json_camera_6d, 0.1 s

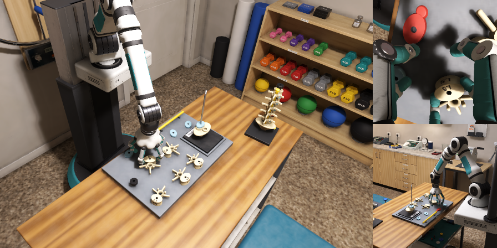R -162 113 1137, -14 61 78, 31 77 -56, 86, tips 0 -48 147, 46 -15 146, 31 42 147, -31 42 147, -46 -15 147. Base. Camera 921, 8 -73 -68
{"arm": {"position": [-0.162, 0.113, 1.137], "rotation": [0.943, -0.162, 0.292, 0.305, 0.773, -0.556], "gripper": 0.086, "thumb": [0.000, -0.048, 0.147], "index": [0.046, -0.015, 0.146], "middle": [0.031, 0.042, 0.147], "ring": [-0.031, 0.042, 0.147], "little": [-0.046, -0.015, 0.147]}, "base": [0.000, 0.000, 0.000]}

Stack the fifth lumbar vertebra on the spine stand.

{"arm": {"position": [-0.162, 0.113, 1.136], "rotation": [0.943, -0.161, 0.293, 0.305, 0.773, -0.556], "gripper": 0.070, "thumb": [0.000, -0.049, 0.147], "index": [0.046, -0.015, 0.146], "middle": [0.024, 0.039, 0.146], "ring": [-0.024, 0.039, 0.146], "little": [-0.046, -0.015, 0.146]}, "base": [0.000, 0.000, 0.000]}
